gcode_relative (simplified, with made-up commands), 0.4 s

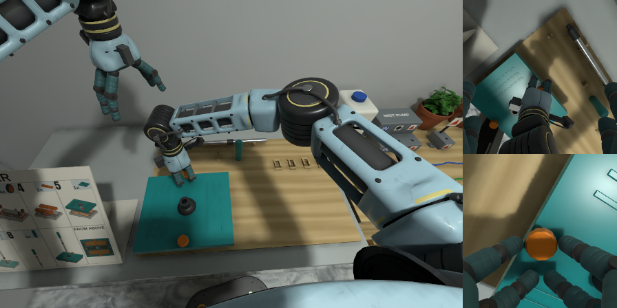R 478 47 90, -1 0 -100, -94 -33 1, 30, tips 19 -22 130, 19 24 131, -19 11 130, -19 -8 130. L 558 99 340, 0 0 -100, 64 -77 0, 112, tips 19 66 131, 19 -66 131, -19 -66 131, -19 66 131. Base. Camera 128 -19 617, 59 -16 -79, -26 -97 0

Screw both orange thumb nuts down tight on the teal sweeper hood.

T1 G91 G1 X7.2 Y-24.7 Z32.0 A0.0 B0.0 C0.0 S39.9
T1 M100 (thumb) 0.0 0.4 0.1
T1 M100 (index) 0.0 -2.8 0.1
T1 M100 (middle) 0.0 6.0 -0.1
T1 M100 (ring) 0.0 -9.0 0.0
T2 G91 G1 X0.0 Y0.3 Z0.0
